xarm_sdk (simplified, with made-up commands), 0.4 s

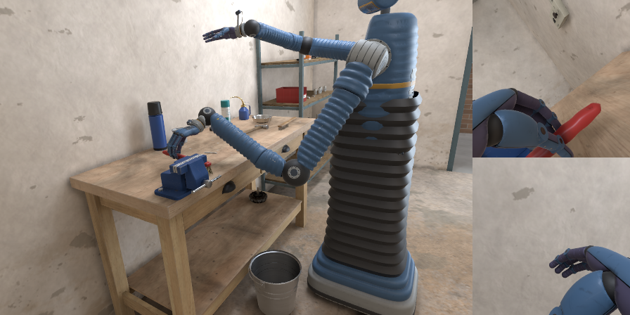R 844 164 1454, 54 80 -26, 84 -53 11, 116, tips 15 -27 139, 23 111 142, 6 111 142, -11 111 137. L 706 664 944, 20 40 -89, -4 -91 -42, 20, tips 14 -21 145, 22 -58 141, 6 -55 143, -10 -57 138. Camera -222 1550 1340, 53 -78 -32, -84 -54 -6
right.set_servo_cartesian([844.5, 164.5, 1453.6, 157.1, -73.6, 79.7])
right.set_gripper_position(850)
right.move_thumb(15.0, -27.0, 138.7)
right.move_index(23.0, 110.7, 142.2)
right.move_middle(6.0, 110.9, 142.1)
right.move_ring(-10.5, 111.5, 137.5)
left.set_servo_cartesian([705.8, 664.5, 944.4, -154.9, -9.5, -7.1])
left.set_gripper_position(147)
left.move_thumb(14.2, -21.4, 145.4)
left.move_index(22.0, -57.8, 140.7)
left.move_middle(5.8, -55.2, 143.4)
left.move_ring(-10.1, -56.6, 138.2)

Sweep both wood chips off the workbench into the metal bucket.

right.set_servo_cartesian([844.0, 164.0, 1454.0, 157.1, -73.6, 79.7])
left.set_servo_cartesian([694.8, 574.0, 944.9, -155.2, -8.8, -9.8])
left.set_gripper_position(35)
left.move_thumb(12.0, -63.0, 139.4)
left.move_index(20.3, -43.2, 134.8)
left.move_middle(5.2, -37.0, 133.9)
left.move_ring(-9.7, -48.0, 134.4)
